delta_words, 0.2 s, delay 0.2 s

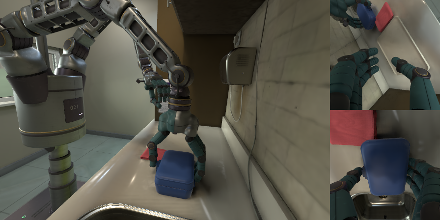R 57 348 534, 0 100 0, 97 0 -25, 151, tips 0 -94 232, 37 84 235, 0 85 235, -37 87 235. L -17 170 989, 42 74 -53, -45 68 59, 45, tips 0 38 232, 37 -35 234, 0 -35 234, -37 -35 234. Camera 409, 1 22 97, 100 -4 0

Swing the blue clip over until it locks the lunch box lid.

R right 0 tipaway 0 open 24t500488500i500519500m500515500r500515500 L right 0 open 1t500501499i500500500m500500500r500501500
